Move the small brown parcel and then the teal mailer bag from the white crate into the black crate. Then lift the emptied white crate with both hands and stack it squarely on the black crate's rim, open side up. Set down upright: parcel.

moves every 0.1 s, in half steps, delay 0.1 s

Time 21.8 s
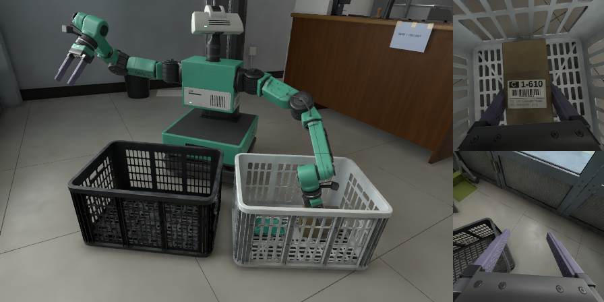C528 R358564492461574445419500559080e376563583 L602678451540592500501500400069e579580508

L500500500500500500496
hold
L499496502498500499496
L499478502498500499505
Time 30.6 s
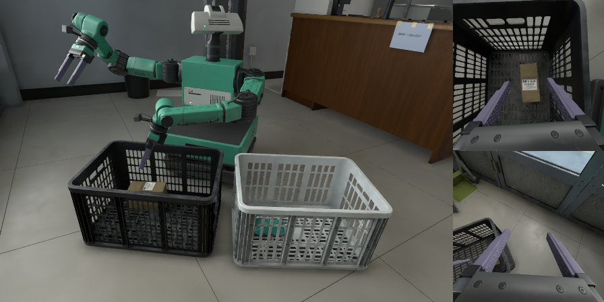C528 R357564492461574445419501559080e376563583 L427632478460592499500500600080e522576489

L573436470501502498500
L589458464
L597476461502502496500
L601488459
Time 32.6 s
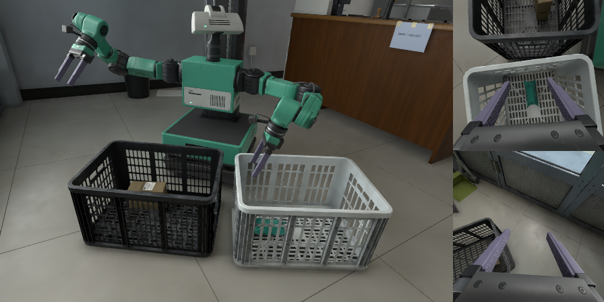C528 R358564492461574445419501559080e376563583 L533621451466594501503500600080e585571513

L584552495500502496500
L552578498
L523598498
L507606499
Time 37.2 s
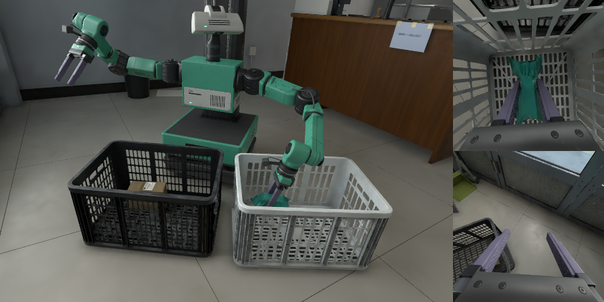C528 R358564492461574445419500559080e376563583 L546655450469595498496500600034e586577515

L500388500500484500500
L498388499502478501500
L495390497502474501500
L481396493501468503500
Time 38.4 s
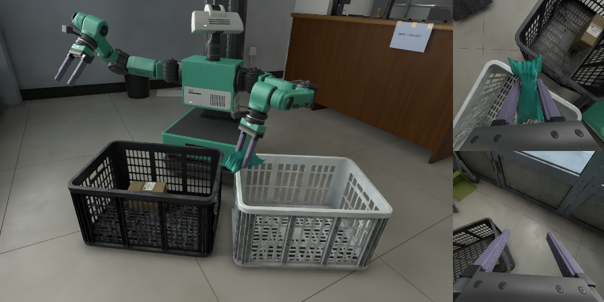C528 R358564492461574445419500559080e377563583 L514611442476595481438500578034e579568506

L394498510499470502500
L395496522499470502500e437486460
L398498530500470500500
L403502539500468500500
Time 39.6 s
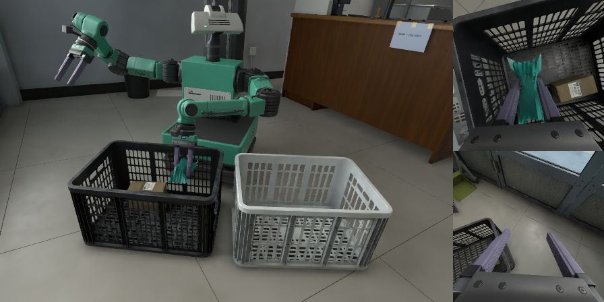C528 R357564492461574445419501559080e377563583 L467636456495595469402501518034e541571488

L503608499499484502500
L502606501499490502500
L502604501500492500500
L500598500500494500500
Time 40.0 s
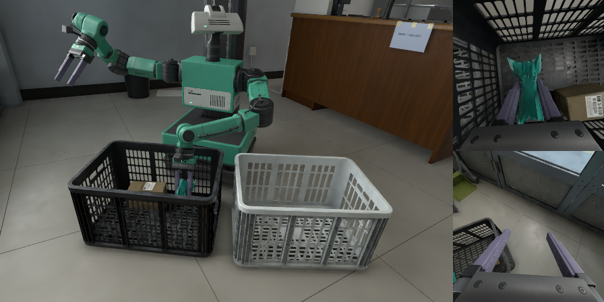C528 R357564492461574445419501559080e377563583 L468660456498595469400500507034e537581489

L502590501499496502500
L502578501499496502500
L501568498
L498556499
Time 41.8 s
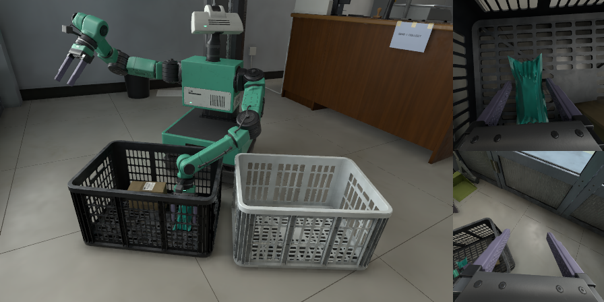C528 R357564492461574445419501559080e377563583 L468689456499595469400500503078e528597494

hold
L500494500
R502498501 L500476500
R504498500 L500452500e517470486
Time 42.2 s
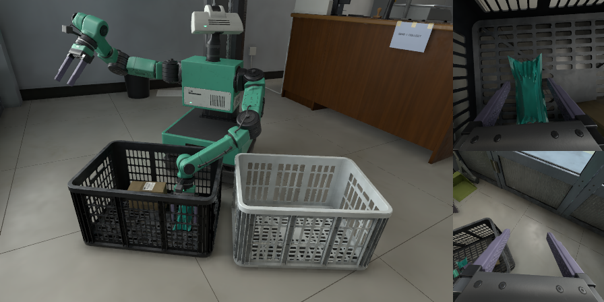C528 R357564492461574445419501559080e377563583 L468689456499595469400500503080e528597494

R507498499499502502500 L500428500
R511500496 L500410500
R513502495499500502500 L500396500
R516502494 L502390501
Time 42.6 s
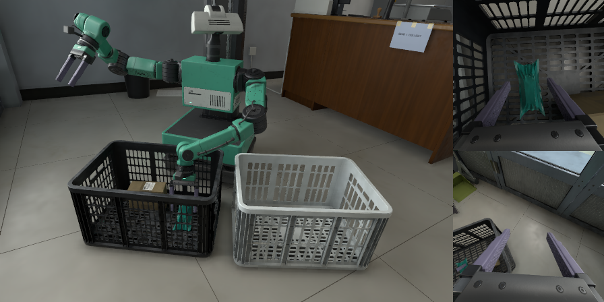C528 R359565492460573445419500559080e377563583 L468673456499595468400500504080e532589491

R520502496499500502500 L502386501
R525504494497500501500 L500386500500500500500
R528506493 L500386500497498501500
R533508491 L500386500
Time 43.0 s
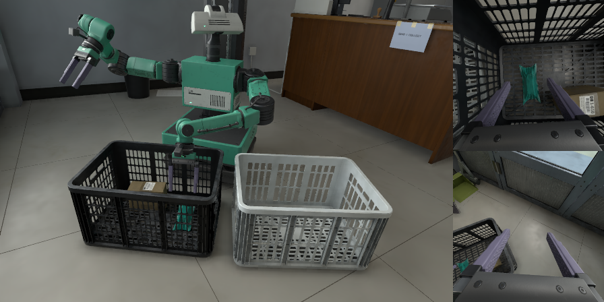C528 R363566490459572444419500559080e376563582 L468649456499595468400500504080e537579488

R541510488499498502500 L501386498498500499500
R548512487499496502500 L503388497498500499500
R560516486497494501500 L518392495496500500500
R569520484497494501500 L537400491496500500500
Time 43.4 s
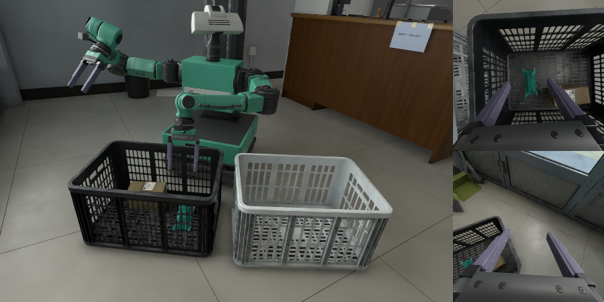C528 R372569488459571443418500558080e376563580 L468625456499594466400500503080e540569488

R575520482497494501500 L565418484496498500500
R575520482499492502500 L584436480496498500500
R570520482500492500500 L598454475496498498500
R565520484500494500500 L605470474496498498500
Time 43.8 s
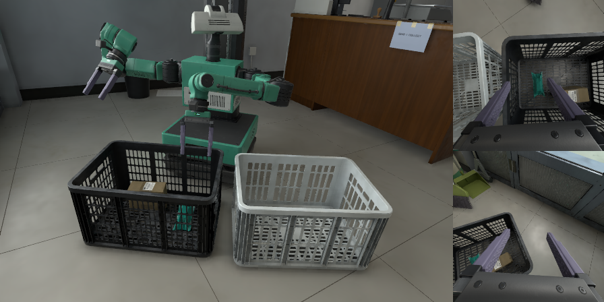C528 R388574484462570440415500553080e376564575 L483609452498593462400499502080e551562490

R561518487500494500500 L607482473496500498500e583498539
R558516489500492500500 L607488473496500500500e580498546
R553516489498492499500 L609492473
R552516489498494499500 L609496473498498499500
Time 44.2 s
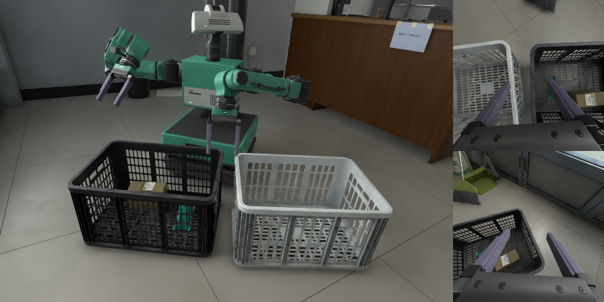C528 R400578481465570438413500549080e377564568 L505605446498591459400499502080e569562498

R554514488500494500500 L610498476496498498500
R554516488500494500500 L609500478
R556518488499494502500 L610498481496500498500
R557518487499492502500 L611498485496500500500
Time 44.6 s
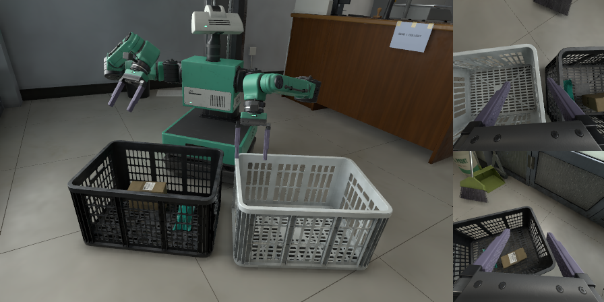C528 R412581478467570436411500546080e379564560 L529605441499591458400500502080e582564510

R559518487500492500500 L610498487496498500500
R561518487498492499500 L611498490496498498500
R566520486498492499500 L612498492496498498500
R566520486500492500500 L611498494496500500500
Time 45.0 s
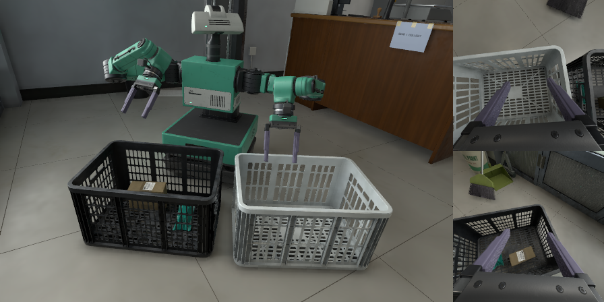C528 R424586475470569434409500541080e382565551 L552605438499589455400500501080e591566522

R568522485500492500500 L611498498496500500500
R570522486498490499500 L612496501494498499500
R573522485498490499500 L610496505494498499500
R573522485500490500500 L610498509e511506538
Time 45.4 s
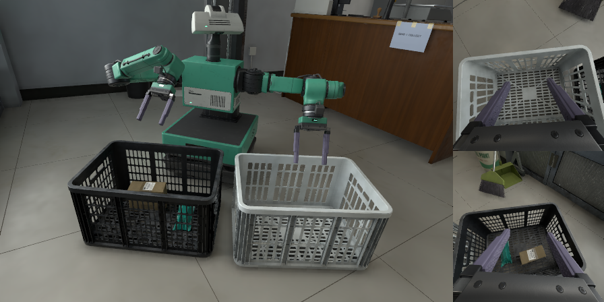C528 R439591472475569432406500535080e389566540 L576605438499588452400499501080e595567533

R576524484500490500500e543500454 L611498512495498497500e509508533
R578524483498490499500 L610498514494498499500e507508528
R587526483498488499500 L610500516494500499500e503504521
R595530480498486499500 L607504516494500499500e500504513
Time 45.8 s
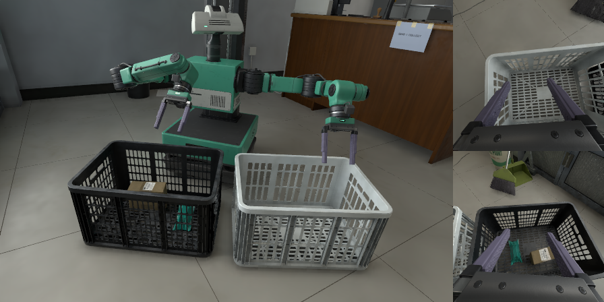C528 R456596468479569430404500528080e398567530 L600605440499586449400499500080e596568540

R600532480498486499500 L601506516e499504506
R602532479500486500500 L593510514496498498500e498504499
R605532478500484500500 L579516510495498497500e500504496
R607534479499484497500 L566518509
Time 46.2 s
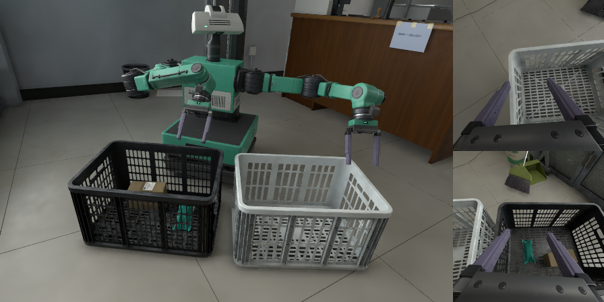C528 R478603464486569429402499519080e413569520 L621607443499584446400499500080e597569542

R607534479499484497500 L554522507496498498500
R604532480498484499500 L543524507
R597530481498486499500 L531524505496500498500
R587526483499488497500 L522522504
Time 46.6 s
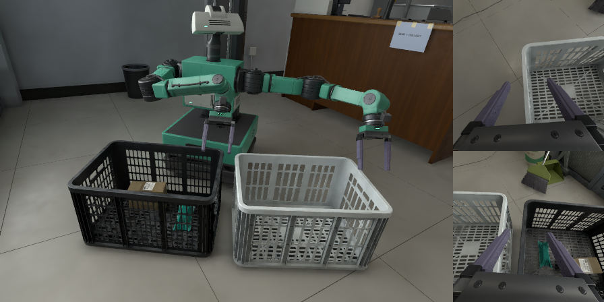C528 R500611459493568427400499508080e430572516 L632613445500583445400500499080e596570541

R573522485499488497500 L514522504
R560518488498490499500 L505518503
R546512491498492499500 L502514501
R532508493500494500500 L502510501
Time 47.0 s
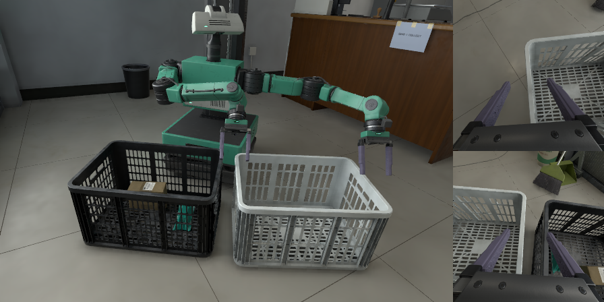C528 R515615456499568427400499501080e444574515 L634618445501583444400500499080e596570540

R515504496501496498500
hold
hold
L497498501499498502500
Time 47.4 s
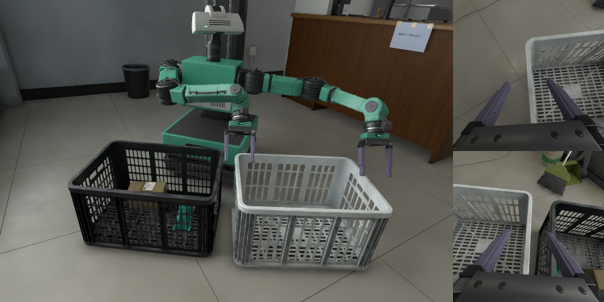C528 R518616455501568427400500499080e447575516 L635619445501583444400500499080e596571540

hold
hold
R497498501
hold
hold
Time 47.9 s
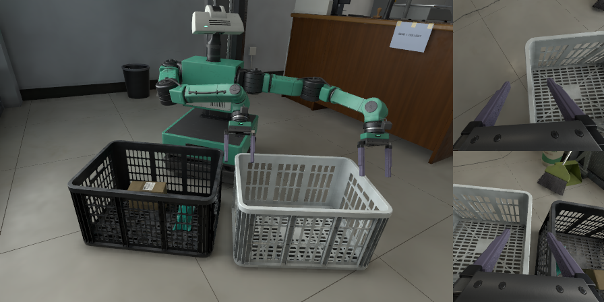C528 R518616455501568427400500499080e447575516 L634619445500583444400499499080e596571540

hold
R500516500500500500466 L500514500
R500536500 L500534500
R499554502 L500550500
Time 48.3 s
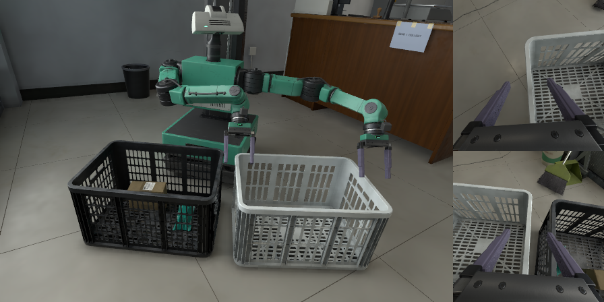C528 R518619455501569427400500499080e447575516 L635621445500583444400499499080e596571540

R499560502 L499556502
R499558502 L499554502
R499550502 L498548499
R500538500 L498536499
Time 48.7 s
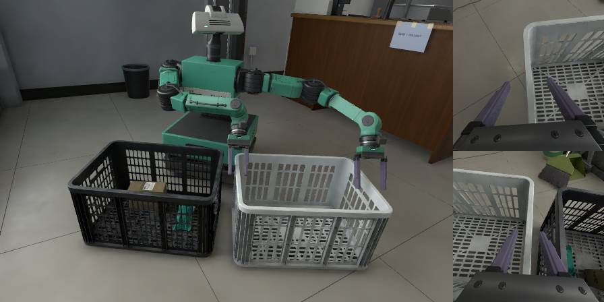C528 R518631456501568427400500499046e447580517 L634633445500583444400499499080e596572539

R500526500 L499524502
R499512502 L499510502
hold
hold
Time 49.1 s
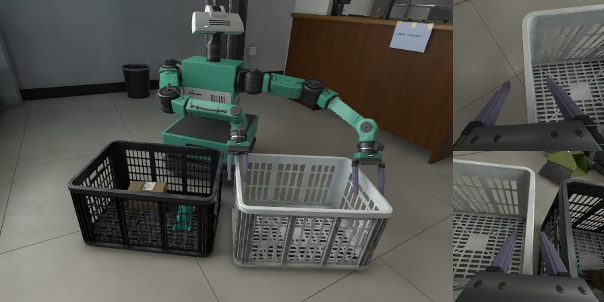C528 R518636456501568427400500499046e448583517 L634638445500583444400499499080e596573538

R500498500
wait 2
R499498502500500500460 L500498500498500499460
R499498502500500500460 L500498500498500499460
R500498500500500500460 L499496502500500500460
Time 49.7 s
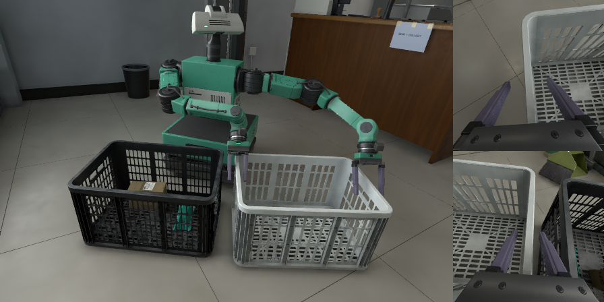C528 R518637456501569427400500499035e448583517 L635639445501582443400500499080e596573538

R500498500498500499480 L499496502500500500460
L499496502500500500460
L499496502500500500460
L502496501
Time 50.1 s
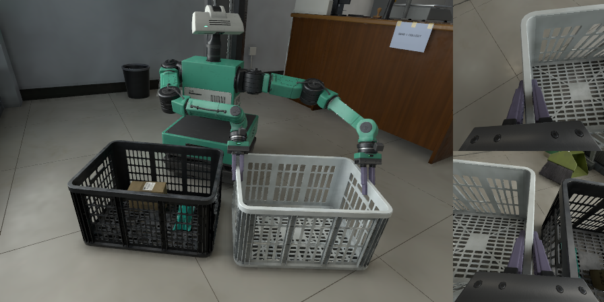C528 R518637456501568427400500499014e448583517 L634638445500582443400499499013e596573538

hold
R498486499 L502486501
R498468499 L500466500
R496440498 L500436500
R497418501 L499414502e500498513
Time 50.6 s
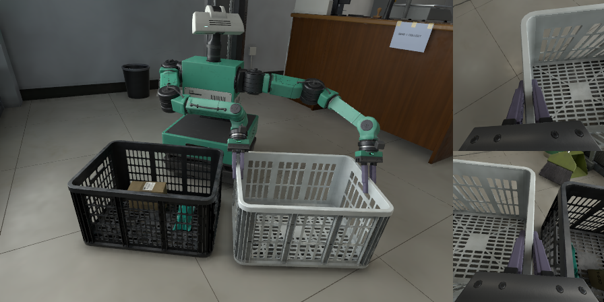C528 R518633455501569428400500499014e448582517 L634635445500583444400500499014e596572539

R497406501 L499404502
R496400500 L500398500
R496400500 L498396499
R494400499 L498396499
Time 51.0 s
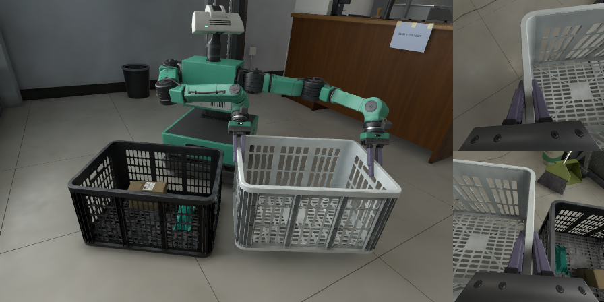C528 R518614456501569428400500499014e446574516 L634616445501583445400500499014e596571540

R494400499 L496396500496500500500
R491398500e502442501 L494396499
R489398499497502501500 L492396498
R489398499 L490396498497502501500
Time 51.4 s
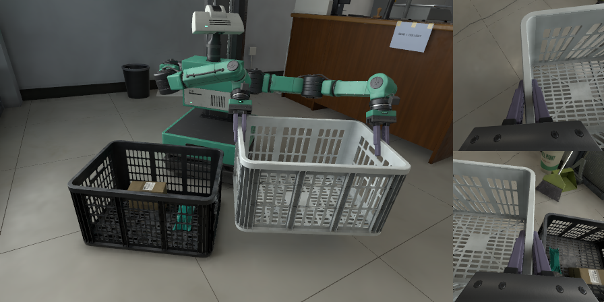C528 R517594456501569428400500499014e446564515 L633596445500583444400500499014e596568537

R484402501 L486396496
R478402501 L480398495
R466408502496504500500e485446513 L468404494496504500500
R450418503e473448512 L450414488
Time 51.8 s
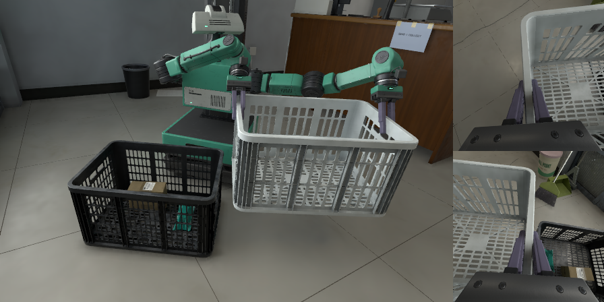C528 R513574456500569428400500500014e446554517 L630576444500583445400500500014e593563528

R435430503496506500500e458466509 L434426485497506501500
R423446504498508499500 L422442482498506499500
R414460504498508499500 L414456480497508501500
R410470505498508499500 L409468478497508501500
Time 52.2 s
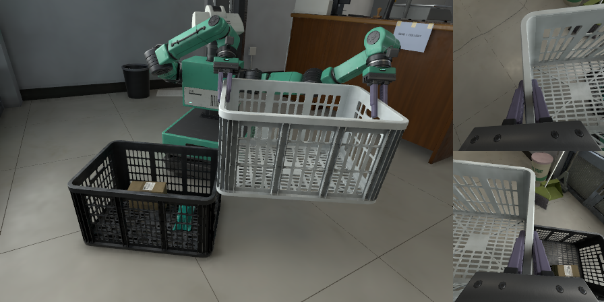C528 R500561456498569427400500503014e438546519 L615563440498583444400500503014e590559522

R409480506500508500500 L408478479497508501500
R408486508500508500500 L405484480500508500500
R406492507500508500500 L405488480498508499500e495496491
R406494507500508500500 L405492482498508499500
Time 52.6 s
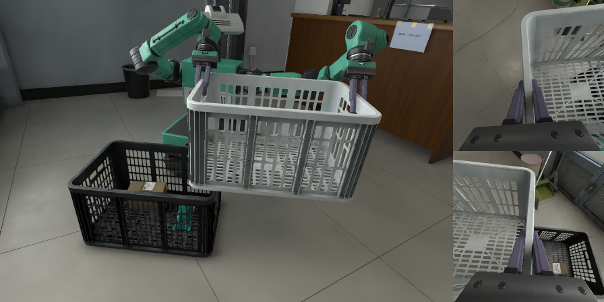C528 R481558457494568427400500508014e424546521 L596560436495583444400500508014e589560520

R408494508500508500500 L406492485497508501500
R405496509 L404494489500506500500
R405496511500506500500 L402492492500506500500
R404496513500506500500 L404492498
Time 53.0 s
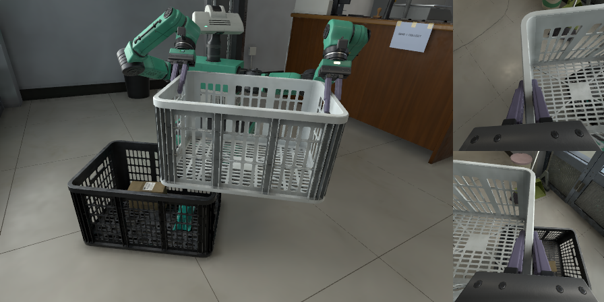C528 R461558458491568427401500512014e409549526 L575559432493583444401500512014e587559517

R406496514 L404494502497504501500
R403496515 L404494508
R402496516 L404494513
R404494517 L405494515
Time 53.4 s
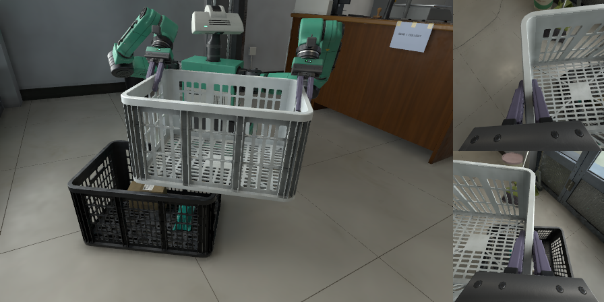C528 R441557461490568427401500514014e396553534 L555559433492583444401500514014e584559513

R404496517 L407494521
R405496520500500500500 L409494526500500500500
R405496520500500500500 L409494530500500500500
R405496520500498500500 L410494533499498502500
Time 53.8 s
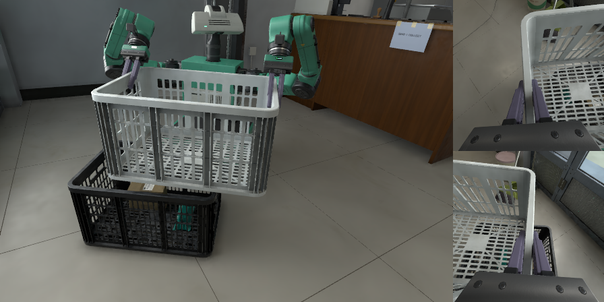C528 R421557464491568428401500513014e386558546 L535559437493583444401500513014e579557508

R405498520500498500500 L411496536497498501500e469482477
R406500523500498500500 L413498537499498502500
R410502522500498500500 L415502536499498502500
R414504520500498500500 L419506533499498502500e465478481
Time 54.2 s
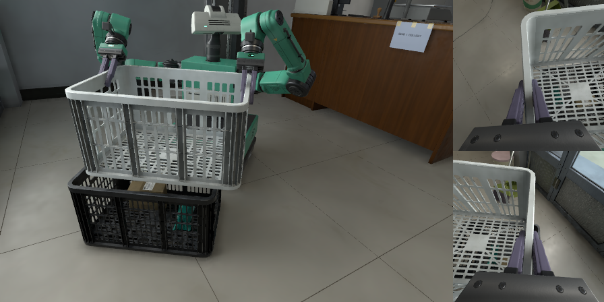C528 R402558468493568427401500510014e379562559 L516559444495583444401501510014e572554502

R424510516499498502500 L429510529e472476489
R439514513 L443514524499498502500e477480492
R456518510500500500500e495514524 L460518519e485492493
R472520507 L476520513e495498497
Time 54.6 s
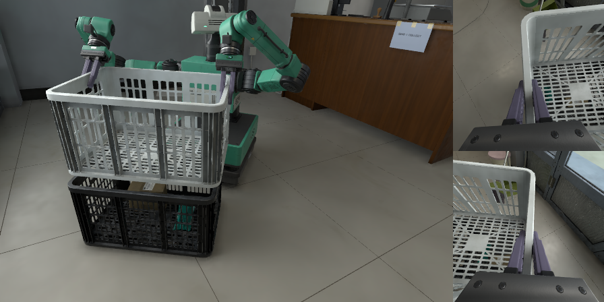C528 R387561471494568427400500508014e377565569 L502563450496583444400500508014e565550499

R487516505 L488516508
R495504502
L501498503
hold
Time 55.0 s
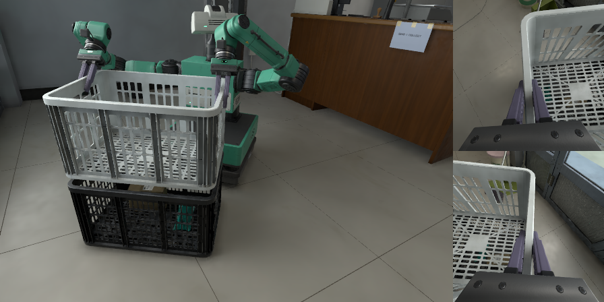C528 R384564472494568427400500508014e376567572 L499566451496583444400500508014e564549498

hold
R500498500 L504498502
R502504501 L504502502
R502508501 L502506501
R500508500 L502508501
R502508501 L504508502
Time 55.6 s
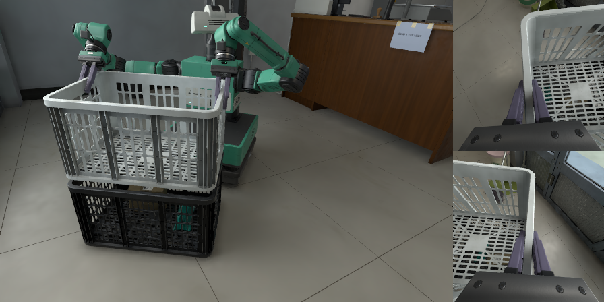C528 R384566472494568427400500508014e376567573 L500567451496583444400500508014e564550498

R502508501 L504508502
R502508501 L504508502
R500508500 L504508502
R500508500 L504506502
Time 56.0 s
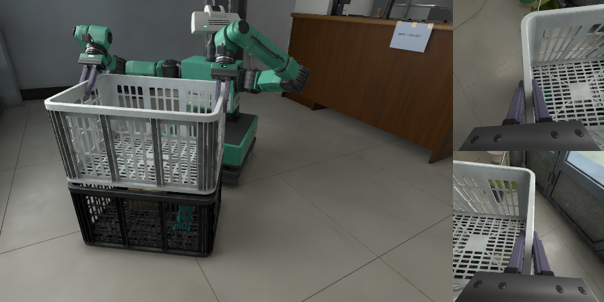C528 R385568472494568427400500508014e376568574 L500570451496583444400500508014e565551498

R500508500 L502506501
R500508500 L502508501
R502508501 L504508502
R502508501 L504506502
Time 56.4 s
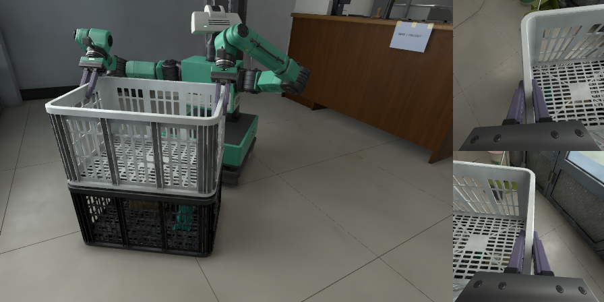C528 R385571472494568427400500508014e376568575 L500572451496583444400500508014e566552498

R500506500 L504506502
R500506500 L502506501
hold
hold
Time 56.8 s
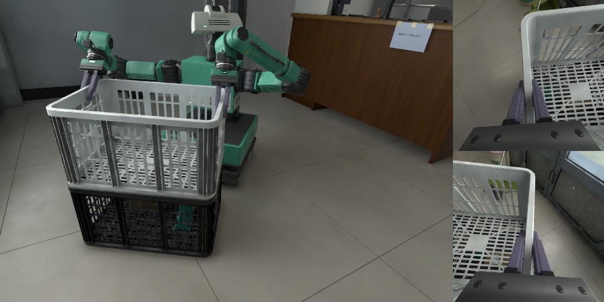C528 R385572472494568427400500508014e376568577 L500574451495582444400500508014e567553499

hold
R502498501500500500500 L502498501500500500500
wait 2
L502498501
R500498500500500500540 L502498501500500500540
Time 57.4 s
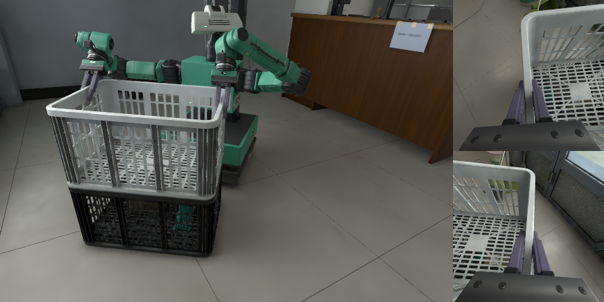C528 R385572472494567426400500508014e376568577 L500574450495582443400500508014e567553499

R500498500500500500540 L502498501500500500540
R502498501500500500540 L502498501500500500540
R504498502500500500528 L499498502500500500540
R502498501 L499500502500500500527
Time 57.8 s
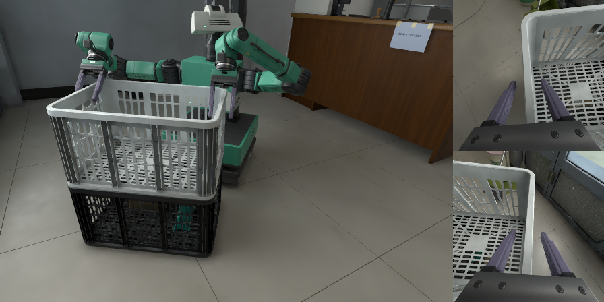C528 R385572472494567426400500508059e376568577 L500574450495582443400500508064e567553499

hold
R502496501 L502496501
R504482500503500499500 L504480500
R509462500 L507460499
